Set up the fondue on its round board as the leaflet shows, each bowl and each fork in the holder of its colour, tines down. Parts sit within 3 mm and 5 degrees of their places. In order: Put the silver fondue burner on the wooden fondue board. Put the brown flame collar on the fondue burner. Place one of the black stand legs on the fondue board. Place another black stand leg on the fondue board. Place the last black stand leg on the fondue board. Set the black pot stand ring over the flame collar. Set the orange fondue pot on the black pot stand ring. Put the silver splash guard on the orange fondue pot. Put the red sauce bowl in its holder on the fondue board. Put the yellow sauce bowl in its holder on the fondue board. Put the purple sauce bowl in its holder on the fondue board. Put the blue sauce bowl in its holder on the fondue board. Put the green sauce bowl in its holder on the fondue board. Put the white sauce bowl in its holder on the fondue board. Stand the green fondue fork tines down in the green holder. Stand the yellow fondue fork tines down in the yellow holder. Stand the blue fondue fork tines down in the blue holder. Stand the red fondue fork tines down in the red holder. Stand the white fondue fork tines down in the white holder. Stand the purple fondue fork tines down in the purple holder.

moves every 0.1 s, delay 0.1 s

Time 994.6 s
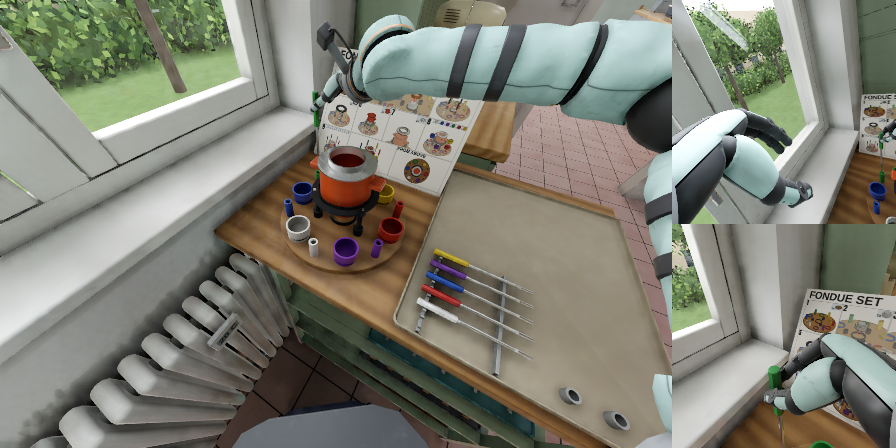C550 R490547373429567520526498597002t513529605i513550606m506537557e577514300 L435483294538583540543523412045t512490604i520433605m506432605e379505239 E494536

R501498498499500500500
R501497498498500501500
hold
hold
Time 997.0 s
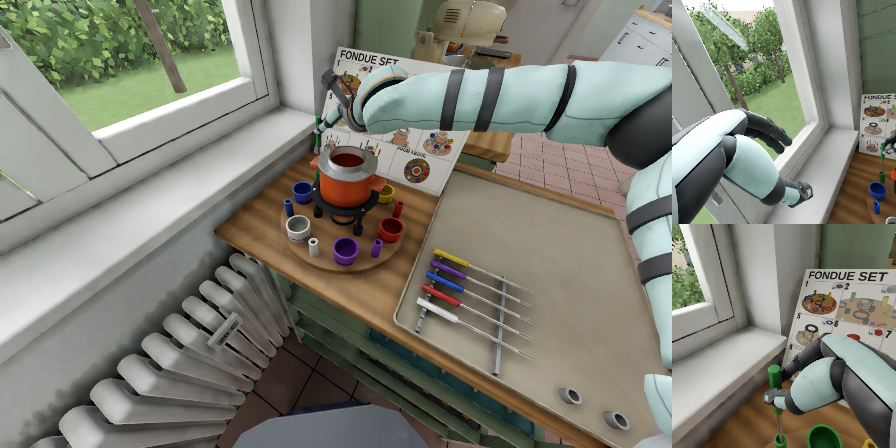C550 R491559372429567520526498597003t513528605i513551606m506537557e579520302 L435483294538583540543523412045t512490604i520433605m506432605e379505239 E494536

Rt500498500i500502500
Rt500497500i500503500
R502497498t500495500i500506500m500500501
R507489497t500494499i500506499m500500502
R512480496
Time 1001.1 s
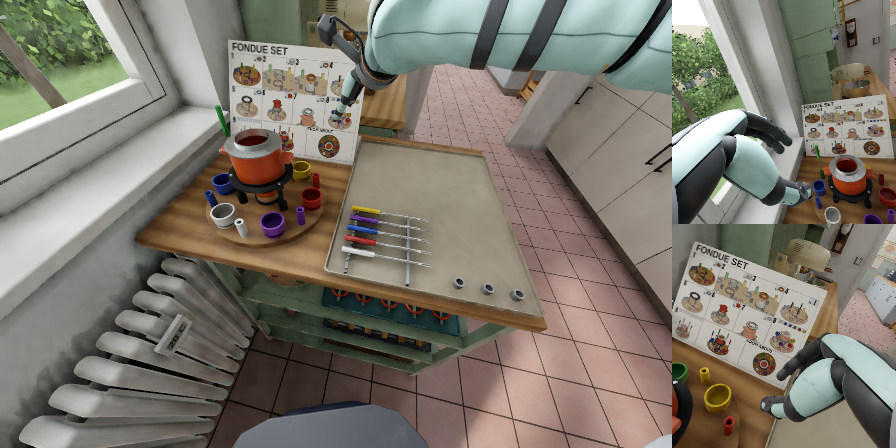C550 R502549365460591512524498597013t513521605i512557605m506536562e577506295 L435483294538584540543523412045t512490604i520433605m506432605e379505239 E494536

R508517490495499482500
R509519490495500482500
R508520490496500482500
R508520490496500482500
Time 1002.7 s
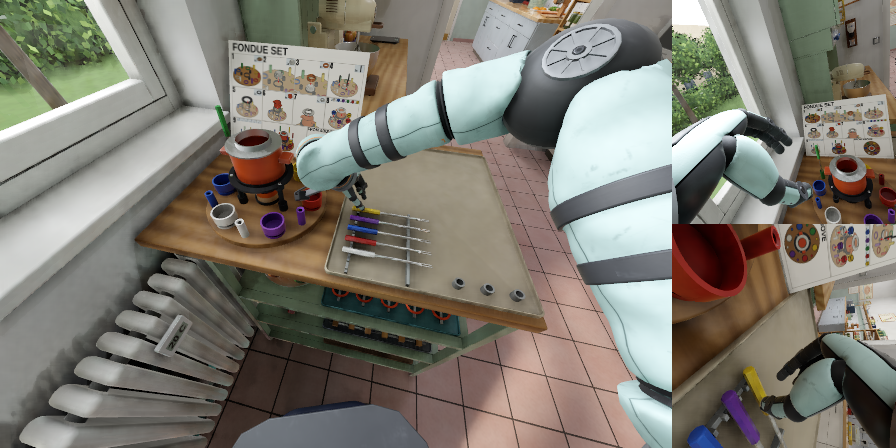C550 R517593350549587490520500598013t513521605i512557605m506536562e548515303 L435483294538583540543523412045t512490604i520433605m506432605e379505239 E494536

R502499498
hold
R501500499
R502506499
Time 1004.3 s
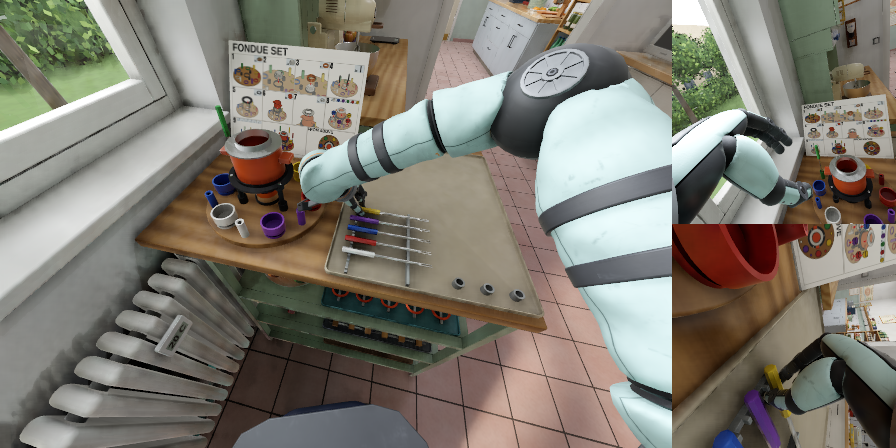C550 R518599350549587490520500598001t513529605i513549605m506537561e548518304 L435483294538583540543523412045t512490604i520433605m506432605e379505239 E494536

R501497499i501492498m500500497
R501490499m500500497
R500482500501500501500
R495472504502501505500
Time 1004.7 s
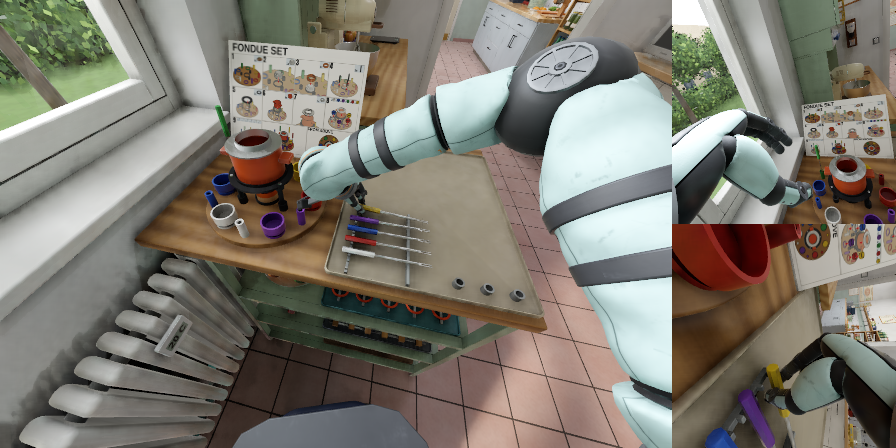C550 R517595350548587490520500598001t513530605i513550606m506537557e549516303 L435483294538583540543523412045t512490604i520433605m506432605e379505239 E494536

R489463509504502510500t501508498m500500497
R484462513505502514500
R483464515506503516500t500507498
R482467516507503517500t500506498i501493498
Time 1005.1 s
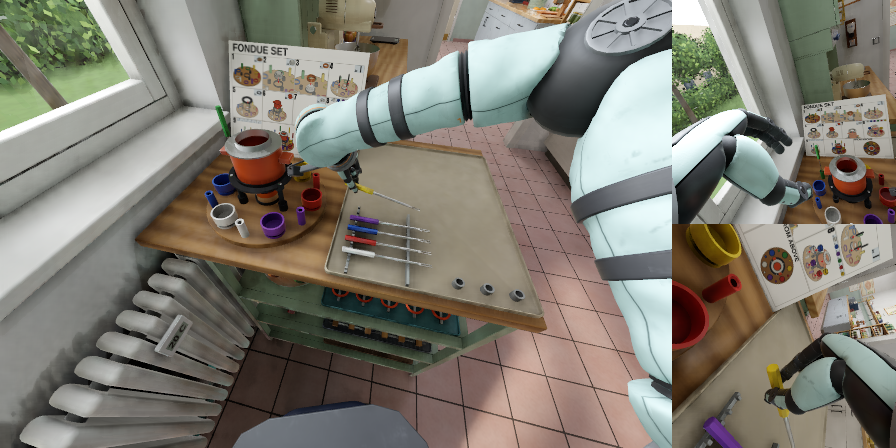C550 R510580356530595495523497597001t513530605i513550606m506537555e552510301 L435483294538583540543523412045t512490604i520433605m506432605e379505239 E494536

R481469516507502518500t500507498i501492498
R481471516506502517500t501508498i501491497
R482473516506503517500
R482474515507503517500m500501500
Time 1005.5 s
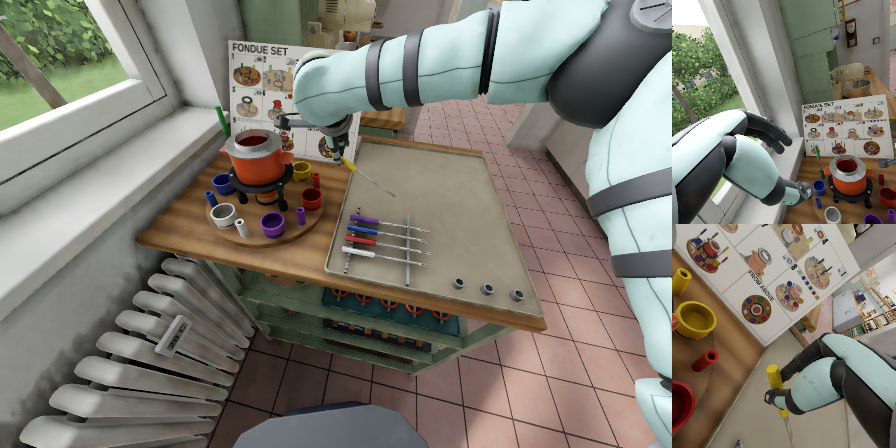C550 R500568364504600504529495596001t513529605i513549606m506537555e554509300 L435483294538583540543523412045t512490604i520433605m506432605e379505239 E494536

R482475515507502517500
R482476515507502517500
R482477516507503518500
R481478516507503518500
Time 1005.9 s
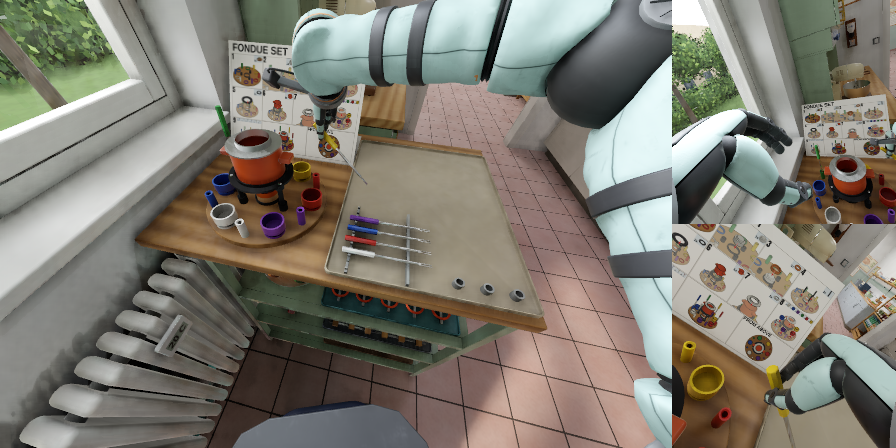C550 R490557372479597514534494594001t513529605i513549606m506538555e554509301 L435483294538583540543523412045t512490604i520433605m506432605e379505239 E494536

R481479515507502517500
R481480515507502517500
R481481515507502517500
R481482515507503517500
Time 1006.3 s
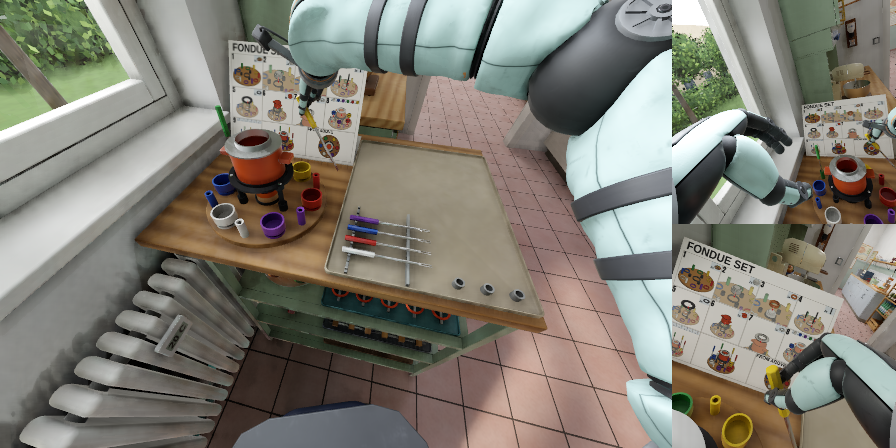C550 R481548380456586524539495592001t513529605i513549606m506538555e551511301 L435483294538583540543523412045t512490604i520433605m506432605e379505239 E494536

R481483515507503518500
R481485515508502518500e487509503
R481488515508502517500e485510503
R482491514507503516500e483513502
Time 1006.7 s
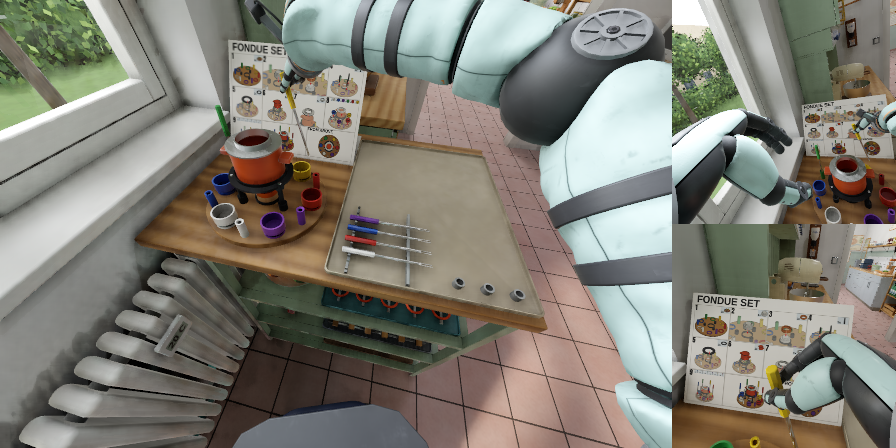C550 R471541387436569534544496590001t513529605i513549606m506538555e546515302 L435483294538584540543523412045t512490604i520433605m506432605e379505239 E494536

R483496513506502515500e482514502
R488503509505501511500
R493508505503501507500
hold
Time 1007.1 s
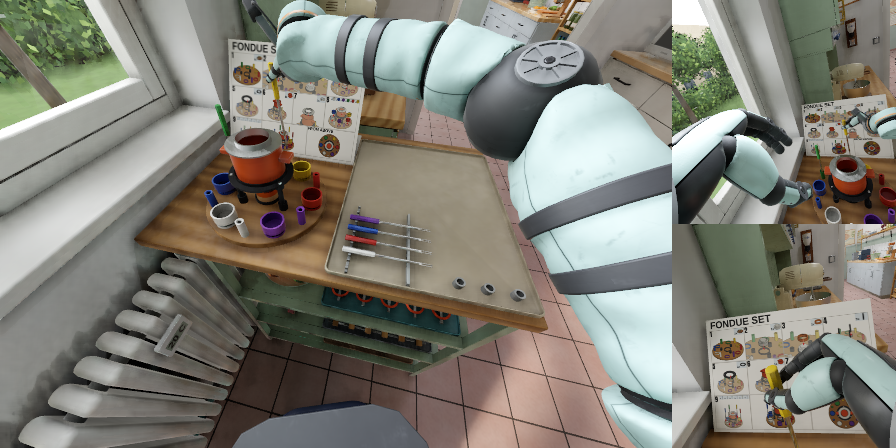C550 R465542392427555540547498588001t513529605i513549606m506538555e541519303 L435483294538583540543523412045t512490604i520433605m506432605e379505239 E494536

R500501499
R501499498501500501500
hold
hold
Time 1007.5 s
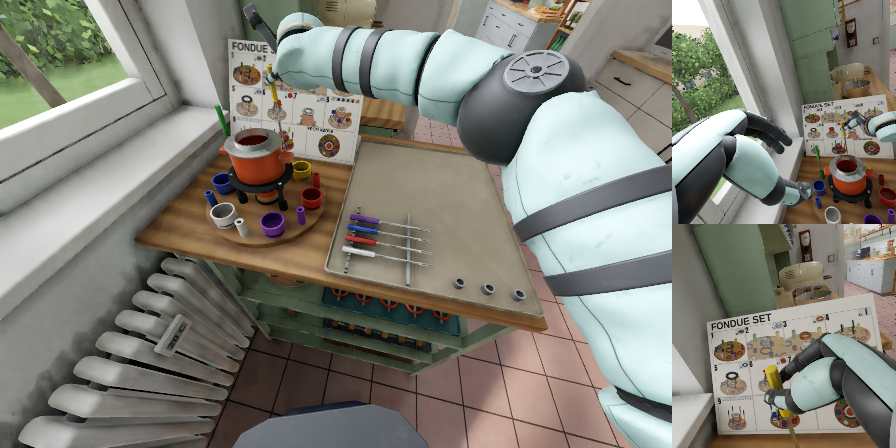C550 R464542393426554540547498588001t513529605i513549606m506538555e540520303 L435483294538583540543523412045t512490604i520433605m506432605e379505239 E494536

hold
hold
R502499497
hold
hold
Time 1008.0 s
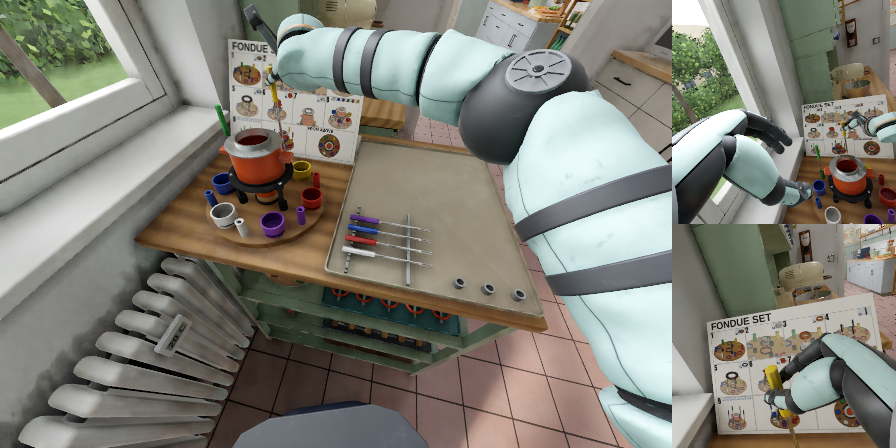C550 R464542392426554540547498588001t513529605i513549606m506538555e541519303 L435483294538583540543523412045t512490604i520433605m506432605e379505239 E494536

R502498498
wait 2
R501503498499500500500
R501507497498500500500t502509497
R501508497498500501500
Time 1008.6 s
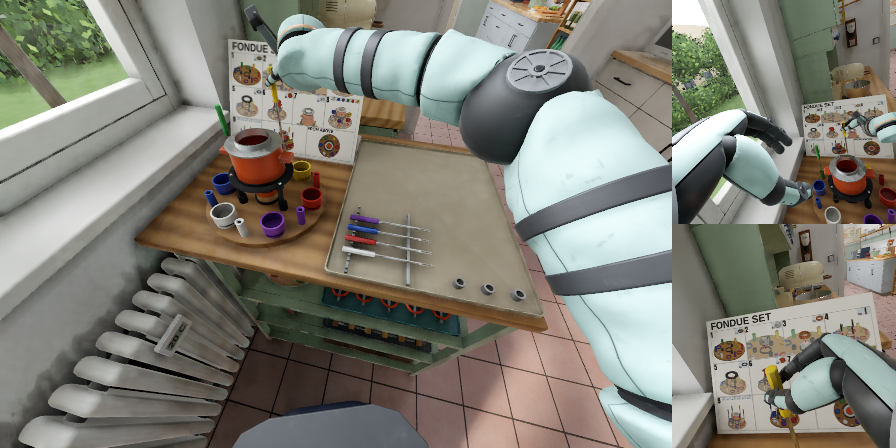C550 R464544392426554540547499588001t513529605i513549606m506538555e541520303 L435483294538583540543523412045t512490604i520433605m506432605e379505239 E494536

R501506498
hold
hold
hold
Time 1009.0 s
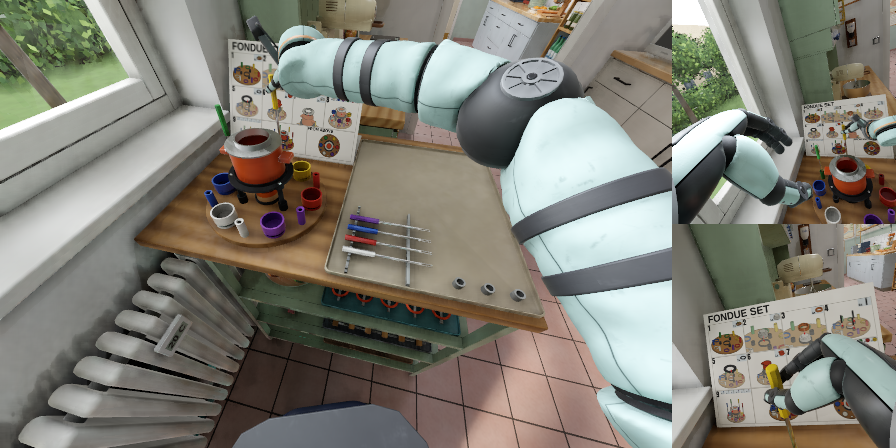C550 R464546392425554539547501588001t513529605i513549606m506538555e541521303 L435483294538583540543523412045t512490604i520433605m506432605e379505239 E494536

hold
R501499498502500499500
R501500498504500499500
R501499498503500499500
hold
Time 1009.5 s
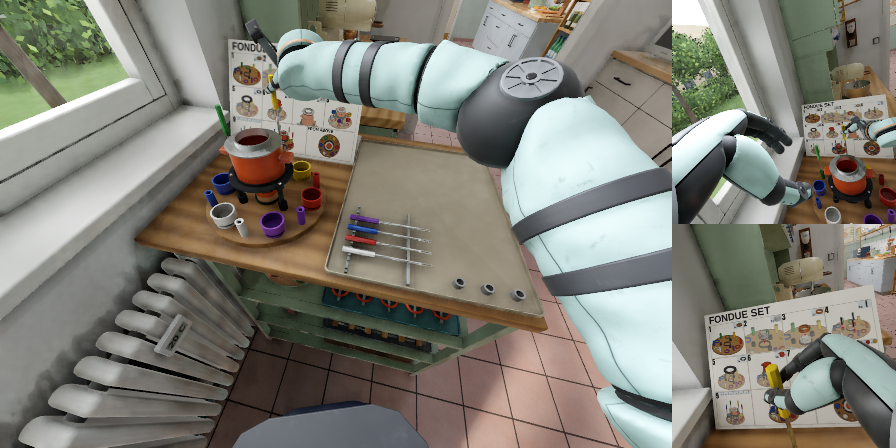C550 R464547392426554541547497588001t513529605i513549606m506538555e541521303 L435483294538583540543523412045t512490604i520433605m506432605e379505239 E494536

hold
R503499499
R504500500
R503503500
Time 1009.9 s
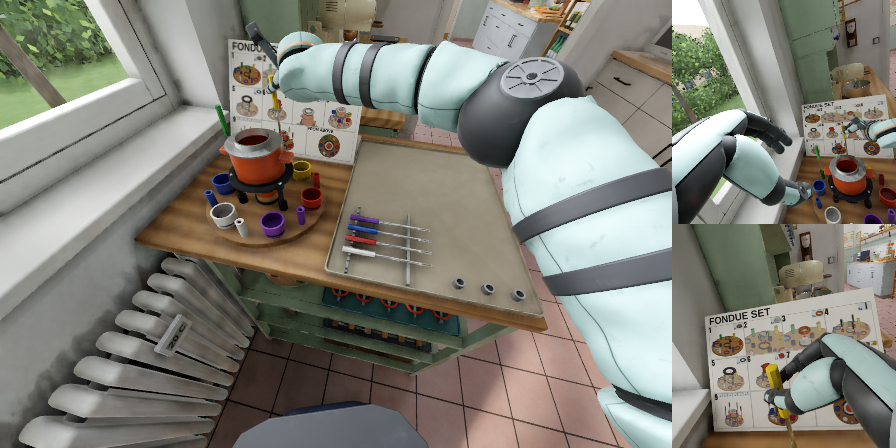C550 R465547392426554541547497588001t513529605i513549606m506538555e541521304 L435483294538583540543523412045t512490604i520433605m506432605e379505239 E494536

R502504499
R502502498
hold
hold
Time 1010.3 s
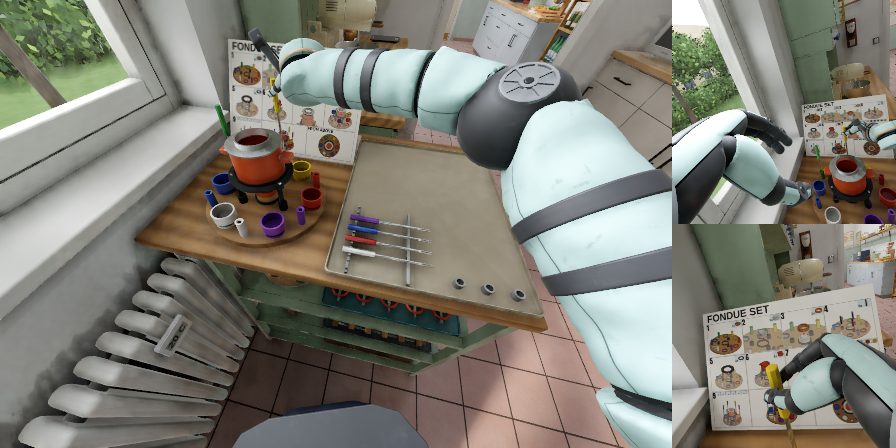C550 R465548392426554541547497588001t513529605i513549606m506538555e541522304 L435483294538583540543523412045t512490604i520433605m506432605e379505239 E494536

hold
R502507498
R502515497
R502518496
R502517496
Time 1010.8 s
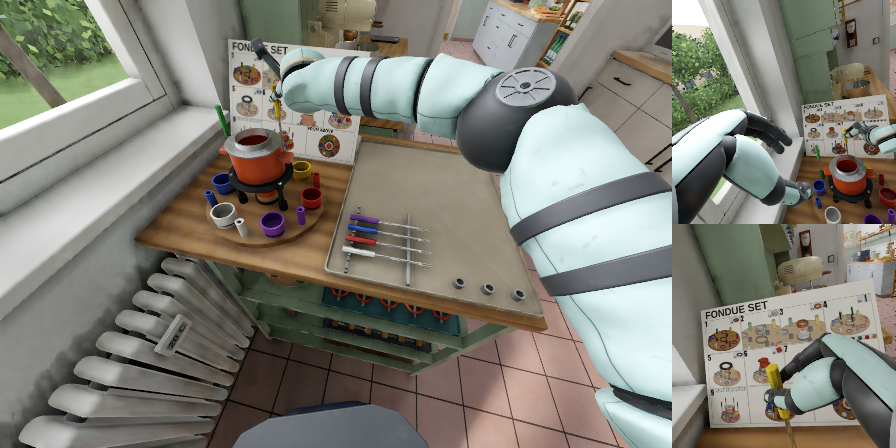C550 R465553392426554541547497588001t513529605i513549606m506538555e542524305 L435483294538583540543523412045t512490604i520433605m506432605e379505239 E494536

R502513497
R501509498e496505500
R501503498
R501499498
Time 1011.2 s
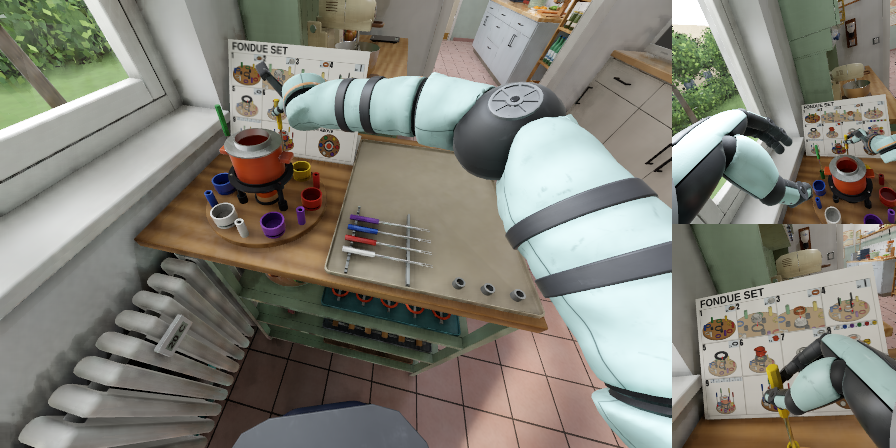C550 R465559392426554541547497588001t514529605i513549606m506538555e542526305 L435483294538583540543523412045t512490604i520433605m506432605e379505238 E494536

hold
hold
hold
hold
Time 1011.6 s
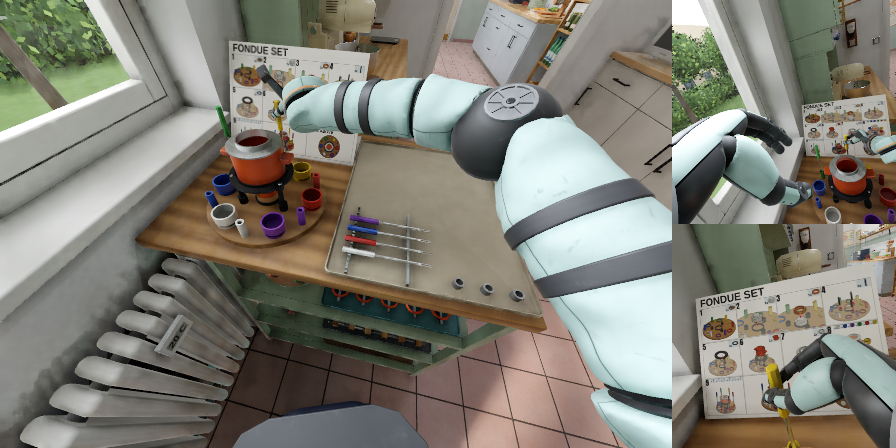C550 R465559392426554541547497588001t514529605i513549606m506538555e542526305 L435483294538583540543523412045t512490604i520433605m506432605e379505239 E494536

Rt500504499i501496499
Rt499500500i500500501
Rt500499500i500501500
Rt500498500i500501500
Rt500497500i499502499
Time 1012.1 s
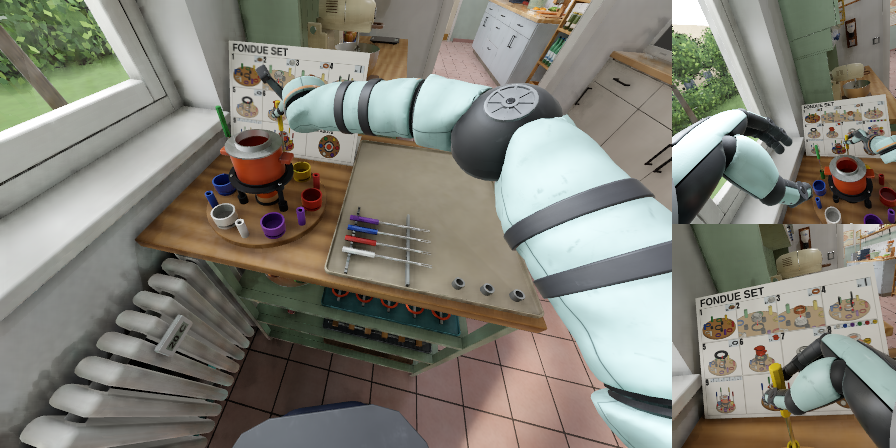C550 R465560392426554541547497588002t514528605i513549606m506538555e542526305 L435483294538583540543523412045t512490604i520433605m506432605e379505239 E494536

R503496497t500493500i500508500m500499503
R510487493t499493500
R517478489500500499500i500506500
R520476485498500494500m500498504
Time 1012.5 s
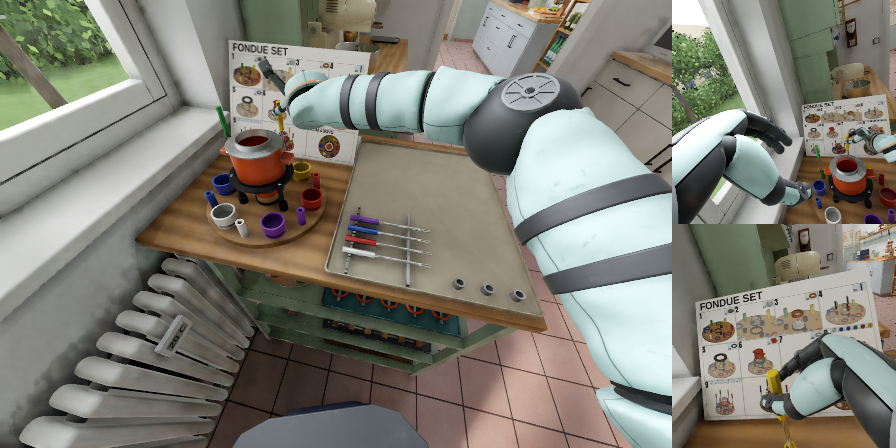C550 R469555389427554541547496588012t513522605i513557606m506537557e547522305 L435483294538583540543523412045t512490604i520433605m506432605e379505239 E494536

R519478481496499489500t500500499i500500499m500499503
R518488479494498486500m500499503
R518498478493497484500e508480492
R518504477493497483500m499501501e505484494
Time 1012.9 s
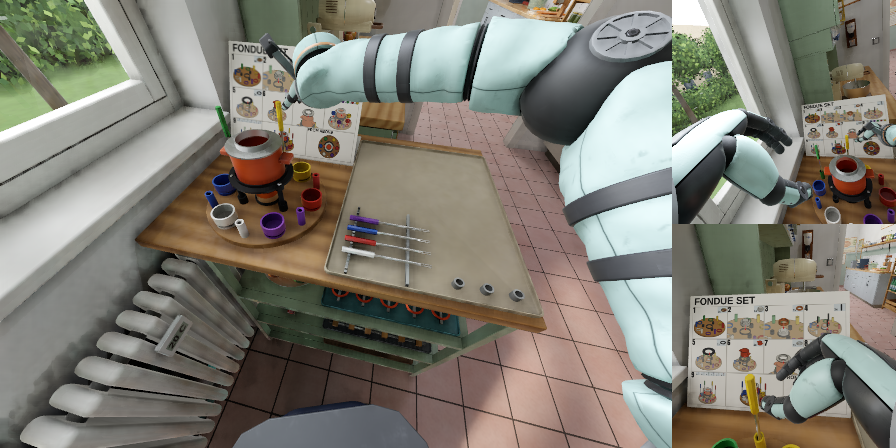C550 R476550381438570535544494590011t513522604i513557605m506535561e554511301 L435483294538583540543523412045t512490604i520433605m506432605e379505239 E494536

R518507477493498482500m499501501
R518508477492498482500
R518511477492498482500m500501501
R518512477493498482500
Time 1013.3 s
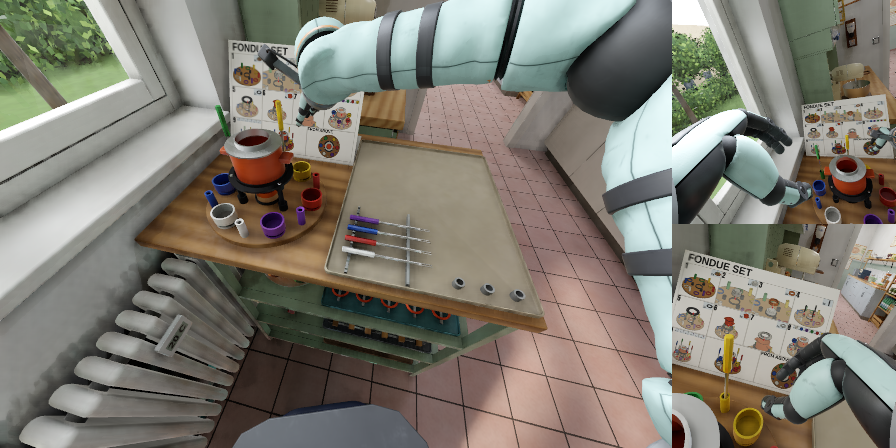C550 R485555371459587525539492592012t513522604i513557605m505536561e557506299 L435483294538583540543523412045t512490604i520433605m506432605e379505239 E494536

R517513477493498483500
R517513477492498483500
R518515477492498482500
R518516477492498482500
